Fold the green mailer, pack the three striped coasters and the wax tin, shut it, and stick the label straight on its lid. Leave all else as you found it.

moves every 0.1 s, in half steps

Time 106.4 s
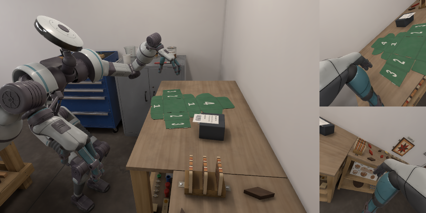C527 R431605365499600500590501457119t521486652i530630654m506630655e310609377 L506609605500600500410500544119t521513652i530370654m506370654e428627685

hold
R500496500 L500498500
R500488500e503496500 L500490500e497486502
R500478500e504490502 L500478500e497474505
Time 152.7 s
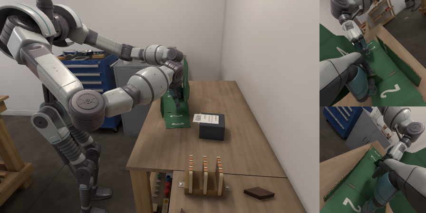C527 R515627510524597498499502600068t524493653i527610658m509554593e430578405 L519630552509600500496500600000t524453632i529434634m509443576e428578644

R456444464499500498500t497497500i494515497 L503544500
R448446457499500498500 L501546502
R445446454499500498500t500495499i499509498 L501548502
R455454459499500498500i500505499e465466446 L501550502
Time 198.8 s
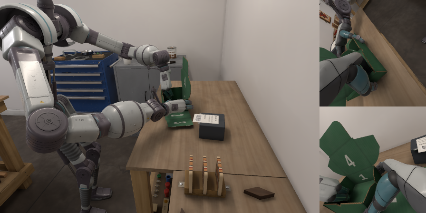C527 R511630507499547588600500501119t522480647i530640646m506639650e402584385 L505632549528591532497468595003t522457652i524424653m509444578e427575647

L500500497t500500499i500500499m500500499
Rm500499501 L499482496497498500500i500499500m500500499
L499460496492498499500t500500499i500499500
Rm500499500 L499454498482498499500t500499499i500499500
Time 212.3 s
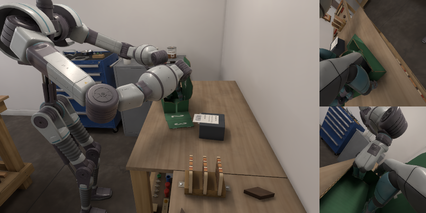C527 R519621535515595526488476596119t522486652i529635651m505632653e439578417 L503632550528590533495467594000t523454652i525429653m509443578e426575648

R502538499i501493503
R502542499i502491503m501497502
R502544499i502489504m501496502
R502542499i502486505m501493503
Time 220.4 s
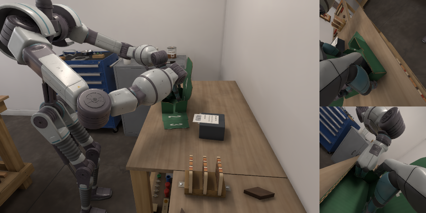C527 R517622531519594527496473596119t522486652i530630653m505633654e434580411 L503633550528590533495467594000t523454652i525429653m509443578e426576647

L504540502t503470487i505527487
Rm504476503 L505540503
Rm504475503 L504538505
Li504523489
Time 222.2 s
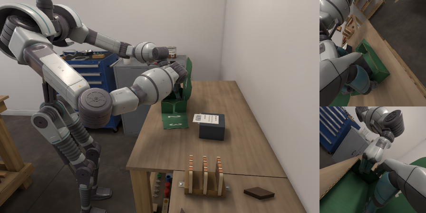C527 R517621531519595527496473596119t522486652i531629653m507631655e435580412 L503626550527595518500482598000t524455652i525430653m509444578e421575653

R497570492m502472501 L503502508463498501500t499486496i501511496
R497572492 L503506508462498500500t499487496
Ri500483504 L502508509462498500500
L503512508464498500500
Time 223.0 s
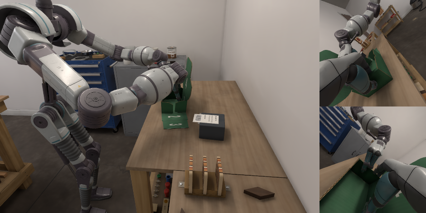C527 R517622531519594527496473596119t522486652i530630653m506631654e434580412 L503625551527594480497522598000t522454652i524429653m509444578e407581660

L504512499t501486495i502513495
L504524499t502484495i503515495
Rm503470501 L504540499
L504554499i503516494
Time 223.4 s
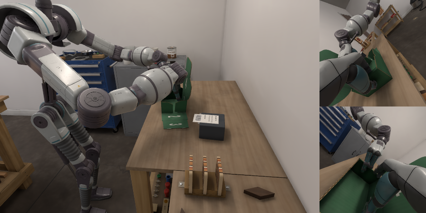C527 R517622531519595527496473596119t522486652i529631653m507624655e434580412 L503626551528594479497522597000t522453652i525429654m509444578e406582660

Rm502484501 L504564499t502484494i502515494
R502556503m499517500 L506552495
R504558505m498524499 L505554496
R505560503i505472509m498521498 L505556496
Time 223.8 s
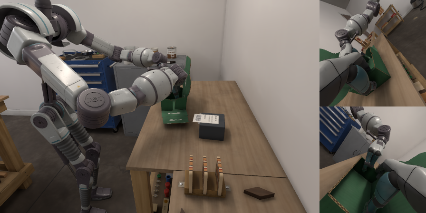C527 R516624530517595526497474597119t522486652i526642648m507623656e434580412 L503628552528593479497523597000t520454652i525431653m509444576e405583660

R504562502i506471509 L503558495
R504560502m499505499 L505560493
R504558502i507467511
R504558502
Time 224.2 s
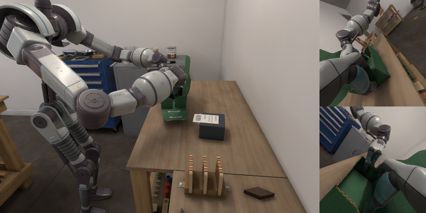C527 R516626530517595526497474596119t521487652i526646646m506630654e434581412 L503628552529593479497523597000t520454652i525431653m509444575e405583660

R505560503i508466512
R505562503
Ri509466512
hold
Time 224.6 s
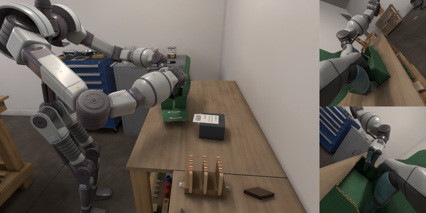C527 R516626530517595527497473596119t521487652i526646646m506630654e433582412 L503628552529594479497523597000t520455652i525431653m509444575e405583660

R504558505t501498499i510465512
R501540502 L503550495
R499516496t500497499i511464512 L502540499
R497494490t500499500i511464512 L498530501
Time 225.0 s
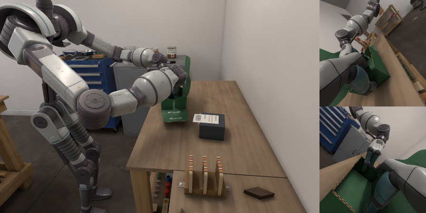C527 R516625530517595525498475597119t522486651i528645647m506630654e434581411 L503628551528594479497523597000t520454652i525431653m509443575e405583660

R495476484i511465511 L497520505
R489456463483494498500i507470509 L498518507
R487418449499494496500i496509498e489454450
R474436419508494497500t500501500i494517496e457466427 L497518500507500502500
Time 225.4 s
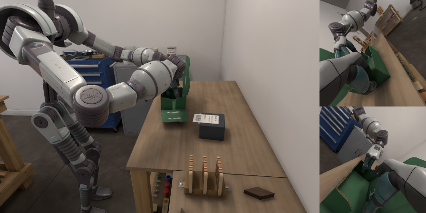C527 R514611521518596520495480598117t522486652i536618657m506630654e434574404 L503628552528594479497522597000t520454652i525430653m509444577e405583661

R466468399512496496500i493516496e432482418 L495518494512500503500
R463492386513496494500e416492414 L496518488518500503500
R462502385513496494500i497503499 L496518488518500503500t503485495i502512496
R463510383512496496500i499501500 L498520494512500503500t501494498i501505498
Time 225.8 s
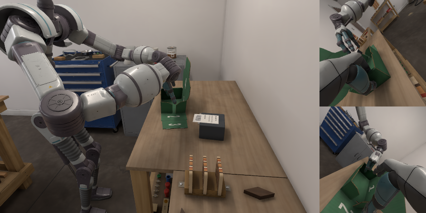C527 R506607498523593530491472596119t522486652i530629654m506630654e418570387 L503628551528595490497511599000t520454652i525430653m509444577e409581660

R469512384509498495500 L497518500t500499500i500499500m500500501
R482522384508498497500 L497514502497500502500t500501500m500500501
R496532386e442486459 L500508503490500503500i500499500
R510540387503500500500e459488471 L504504505484500502500t501501500
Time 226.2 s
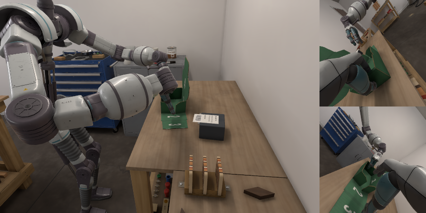C527 R503608478525591534489468594119t522486652i530630653m506630654e403568375 L503628551527595487497514599000t520456652i525428653m509444578e409581659

R520542387501500502500e469492481 L505498506483500501500i499496501m500502510
R520548390e478500489 L501502504488500502500t502495499i500502500m500502513
R521544391e485498494 Lt502492498i501505499m500501507
R520546390e489500496 Lm500499497
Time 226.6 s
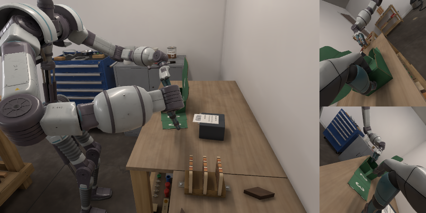C527 R508616452525590535489467594119t522486652i530630653m506630654e398566372 L504626551527594480497522598000t521454652i525427654m509446588e406582660

R521544391e494502499 Lm500500496
R513536426e497504500 Lm500500496
R506518469 L497508500t501494498i500505498m500500496
Lt501492498i501508498
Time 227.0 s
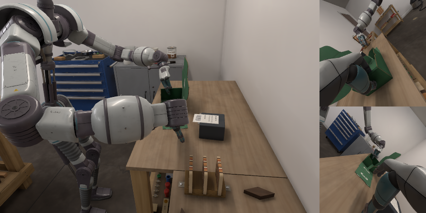C527 R510621439525590535489467594119t522486652i530630653m506630654e397567372 L503626551527594480497522598000t521453652i524427654m509445582e406582660

Lt501490497i501510497m500500497
Lt501495499i501506498m500499497
Lt501494499i501507498
R499508498 Lt502492498i502509497
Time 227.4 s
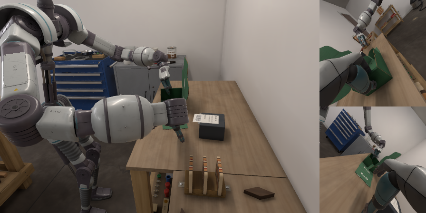C527 R510621439525590535489467594119t522486652i530630654m506630654e397567372 L503626551527594480497522598000t521453652i524427654m509444579e406582660

R497510500 Lt502489497i502511497
Lt502488496i502513496
Lt503486495i502515494
Lt503486495i503516494
Lt503485495i503517494
hold
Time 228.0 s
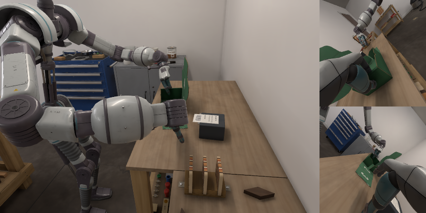C527 R510622439525590534489467594119t522486652i530630653m506630654e397567372 L503626551527594480497522598000t521452652i525428654m509444578e406582660

hold
hold
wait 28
L499512498
L499524498
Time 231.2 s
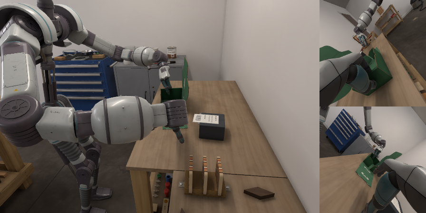C527 R510622439525591534489467594119t522486652i530630654m506630654e397567372 L503626551527594480497522597000t521451652i525428654m509444578e406582660

L499536498
L499544498
L500546497
L502538496
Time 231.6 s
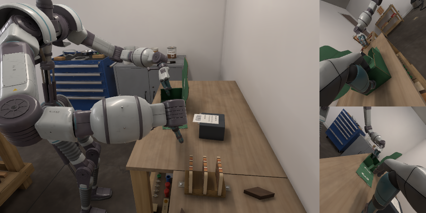C527 R509622439525590534489467594119t522486652i530630653m506630654e397567372 L503628551528594479497523597000t519450651i525427654m509444578e405583660

hold
hold
hold
hold
hold
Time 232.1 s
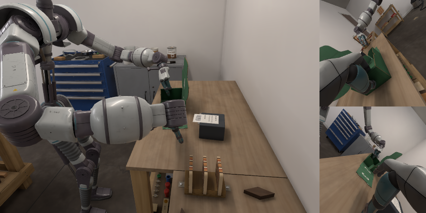C527 R509622439525591534489467594119t522486652i530630653m506630654e397567372 L503628551528594479497523597000t519451651i525427654m509444578e406583660

Ri499500500m500497501 L502536496
Ri497500500m500477497
Ri494500499m501443480
Ri493500499m502432450
Rm503450445
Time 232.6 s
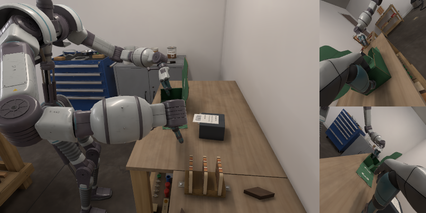C527 R509622439525591534489467594095t522486652i524629653m507575634e397567372 L503628551528594479497523597000t519451651i525427654m509444578e406583660

Ri497500500m502480460
hold
Rm500499494
hold
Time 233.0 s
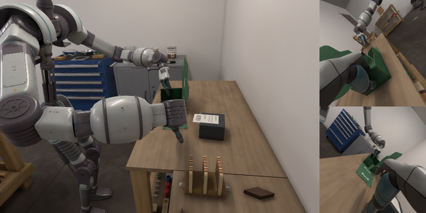C527 R509622439525590534489467594085t522486652i522630653m509555595e397567372 L503628551528594479497523597000t519451651i525427654m509444578e406583660

Rt500502501i500497501 L500536497498502501500
R504504502i500498501 L501536502491502502500
R504506505500502500500t500505502 L501536504484502502500
R504506505 L501536507480500503500
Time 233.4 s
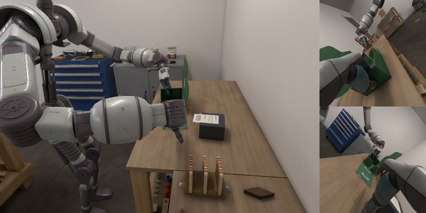C527 R509622440525590534490467594081t522488653i522627654m508554593e396567372 L503628551528592473497529596000t519450651i525427654m509443579e403585660

R502506503t500509502i500496501m500500499 L502536509478500502500
R502506503t500502500i500498500m500500501 L502536509478502502500
R502506503t500501501i500497501m500500501 L502536509478502502500
Rt500507502i500493502m500500498 L501536507480500503500
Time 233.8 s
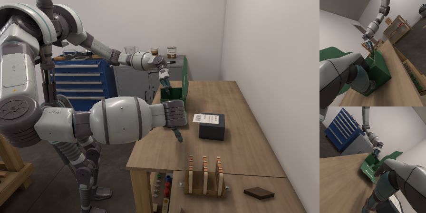C527 R509623440526590534490467594073t522493653i522620656m508554593e396567372 L503628553528586458498544590000t519450651i525426654m509443579e397590659

R504504502t500499500i500503499m500501500 L501536504482500504500
Rt500499500i500501500
Rt500504501i500495501m500500498 L502534496
Rt500496499i500503499m500500501
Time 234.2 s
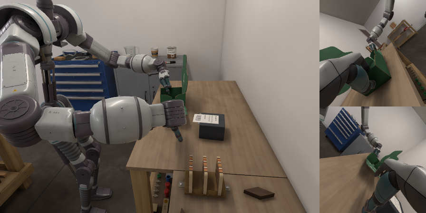C527 R509623441526590534490467594071t522495654i522619656m508555592e396567372 L503628554528583451497552586000t519449651i525426655m509443579e395593658

Rt500498499i500503499
Rt500502500i500499500m500499500
Rt500513502i500487502m500499496
R507502499t499499499i499502499m500499500
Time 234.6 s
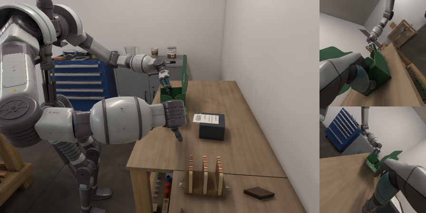C527 R509623441526590534490467594066t522498655i522616656m508554591e396567372 L503628554528583451497551586000t519449651i525426655m509443579e395593658

R510500500t500499500i500502500m500500501
Rt500492498i500510498m500501503
Rt500496499i500504499m500501501
hold
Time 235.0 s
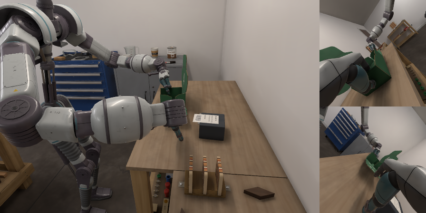C527 R510622441526590534490467594071t522495654i522619656m508554593e397568372 L503628554528583451497551586000t519449651i525426655m509443579e395593658

hold
L500534497497502502500
L501534502492502503500
L501536502492502503500
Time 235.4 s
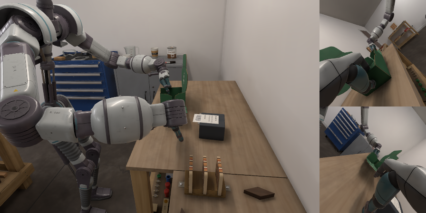C527 R510622441525590534490467594071t521494653i522617656m508554593e397568372 L503628554528581449498554584000t519449651i525426655m509443579e394595658

L501534502492500503500
L502534499
hold
hold
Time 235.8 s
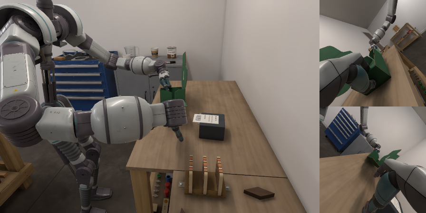C527 R510622441526590534490467594071t521494653i522617656m508554593e397568372 L503629555528579445497558582000t519449651i525425655m509444578e392597657

hold
R503506526
R501508550500502500500
R503508562
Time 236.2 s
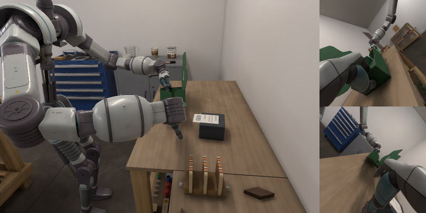C527 R509623447526590534490467594071t521494653i522617656m508554593e397569373 L503629555528579445497558582000t519449651i525425655m509444578e392597657

R504504553 L501532492504502502500
R505500535498500501500e510498503 L502530486514502502500
R504496515496502501500t500501500 L501530482525502503500
R502494506494502499500t500502500 L501530479531500504500e536462513
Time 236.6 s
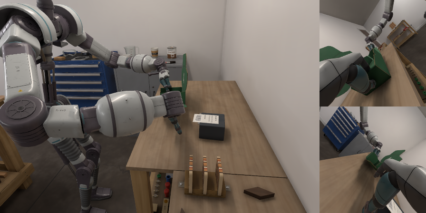C527 R509622454526591531491470595071t521494653i522617656m508554593e399569373 L503628554528584453498549587000t519449651i525426655m509444578e395594658

R502494509493502501500t500507501i500499500m500500498 L501532479531500504500
R502492516491502502500t500513502i500493501m500499496 L501534479531502504500
R505492522491502502500t500513502i500492501 L499536480532502502500
R504488527490504500500t500515501i500492500m500500496 L501536482532500502500
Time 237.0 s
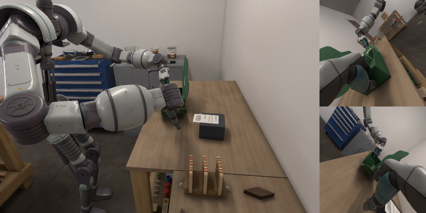C527 R509620457526593525493476597051t522507655i522603658m508554589e400567373 L503628552528592472497530595000t519449651i525426655m509444577e402585660

R503484533487504500500t500508500i500500499m500500496 L501538482531500504500
R502476534487504500500t500507500i500501499m500500496 L500540487521500504500
R503468533487504500500t500505499i500503498m500500496
R502466532486504501500t500508498i499496495m500500507
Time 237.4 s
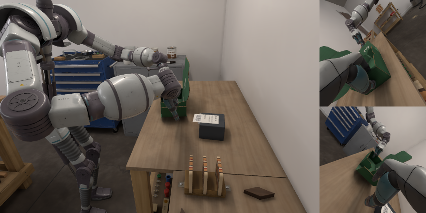C527 R508615462527595516495484599039t522515655i523597659m508554585e403564373 L503628551528594482497520598000t519450651i525427654m509444576e407582660

R504468530487504500500t500503498i498503494
R505480519493502501500t500497499i498511494
Rt500491500i499513498
Rt500489500i500510501
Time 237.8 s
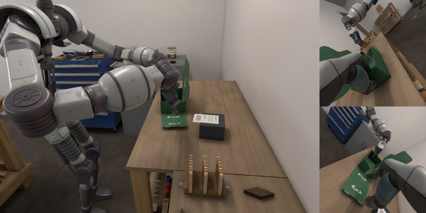C527 R508610466527596510497490600042t522516654i521604652m508554593e406561374 L503628551528594481497520598000t519450651i525427654m509444576e407582660

Rt500489500i501508502
Rt500489500i501508502
Ri500505501
hold
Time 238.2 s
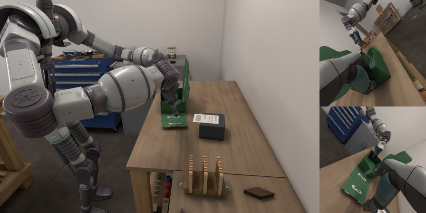C527 R508610466527596510497490599061t522502654i521614655m508554593e406561374 L503628551528594481497520598000t519450651i525427654m509444576e407582660

R506510488503500500500i500501500
R506526457514496502500t500498500i500502500 L500540497
R507542428524494501500t500497500i500503500 L502540499500502503500
R508550414527492502500e462518487 L501540502491502502500
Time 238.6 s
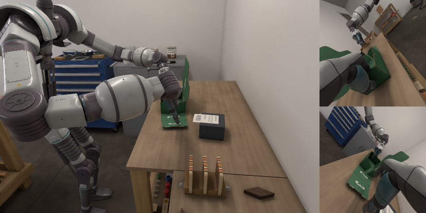C527 R508615457527594522494479598065t521499654i521617655m508554593e401563372 L503628551528594479497522597000t519450651i525427654m509444577e406582660

R508548414526492500500t500497500i500503500e469520494 L501540507482502504500
R510548416526492500500e478526502 L502540512478502505500
R508542433523494500500e486526508 L501540514477500503500
R507526464 L502540512477500503500
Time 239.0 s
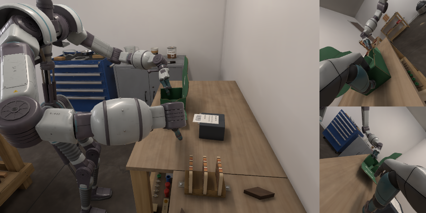C527 R509623443526589538490464593069t521497654i521619655m508554593e396568372 L503628552528590466497536593000t519449651i525426654m509443578e401586661

R505510491 L500540510477500503500
R504506502498500501500 L502540509475502504500
L501540507480502503500
L501538502490500503500
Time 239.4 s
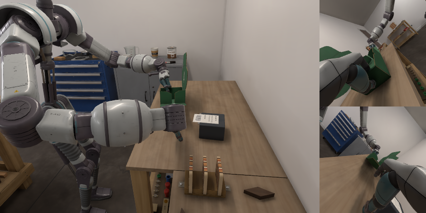C527 R509623442526588539489463592069t521497654i521619655m508554593e396569373 L503629555528582450497553585000t519449651i525426655m509444578e395593659

hold
hold
L502534493502502503500
hold
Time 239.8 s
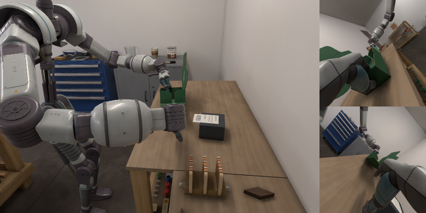C527 R509623442526589539489463592069t521497654i521619655m508554593e396568372 L503629555528581449497554584000t519449651i525426655m509444578e394593658

hold
hold
R504502525501500502500
R504500550503498500500
R505500560503498500500
